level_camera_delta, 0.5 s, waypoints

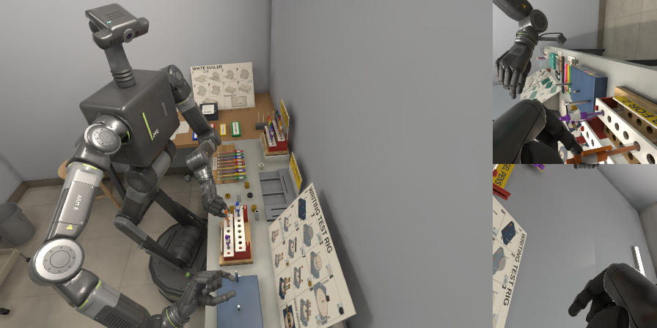R -71 694 286, 99 -16 -4, -3 -42 91, 9, tips 15 30 124, 16 64 125, 6 44 74, -10 41 66, -21 39 60. L -112 775 590, 70 68 -20, 26 1 96, 1, tips 15 -35 124, 16 -58 126, 7 -45 63, -10 -43 56, -22 -41 51. Base. Camera 928, -3 67 74, 100 4 0

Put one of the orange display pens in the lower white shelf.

R500500500500500500501t500500500i499500500m500500500r500500500l500500500 L500515500500500500499t501489496i502512496r500500501l500500500 B500500500
